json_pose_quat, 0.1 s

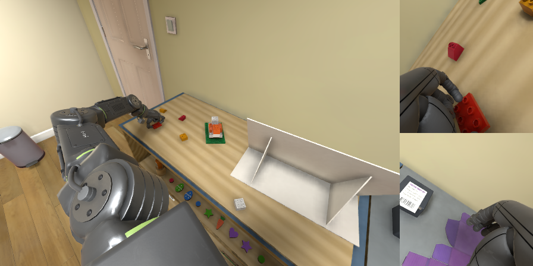R 503 -348 337, 0 0 -100, 100 0 0, 81, tips 13 -10 103, 18 89 104, 3 90 105, -11 90 102, -24 88 86. L 286 742 30, -1 11 -99, -100 -9 0, 26, tips 14 -13 91, 13 -68 91, 5 -37 55, -8 -33 50, -18 -34 44. Base. Head 55 42. Camera 100 70 571, 43 61 -67, 82 -58 0
{"right": {"position": [0.503, -0.348, 0.337], "rotation": [0.002, 0.707, 0.707, 0.001], "gripper": 0.081, "thumb": [0.013, -0.010, 0.103], "index": [0.018, 0.089, 0.104], "middle": [0.003, 0.090, 0.105], "ring": [-0.011, 0.090, 0.102], "little": [-0.024, 0.088, 0.086]}, "left": {"position": [0.286, 0.742, 0.030], "rotation": [0.035, -0.738, 0.673, 0.039], "gripper": 0.026, "thumb": [0.014, -0.013, 0.091], "index": [0.013, -0.068, 0.091], "middle": [0.005, -0.037, 0.055], "ring": [-0.008, -0.033, 0.050], "little": [-0.018, -0.034, 0.044]}, "base": [0.000, 0.000, 0.000], "head": [0.957, 0.733]}

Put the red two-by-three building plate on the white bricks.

{"left": {"position": [0.306, 0.727, 0.057], "rotation": [0.033, -0.763, 0.645, 0.041], "gripper": 0.011, "thumb": [0.014, -0.025, 0.087], "index": [0.015, -0.056, 0.088], "middle": [0.005, -0.037, 0.053], "ring": [-0.008, -0.034, 0.049], "little": [-0.017, -0.034, 0.044]}}
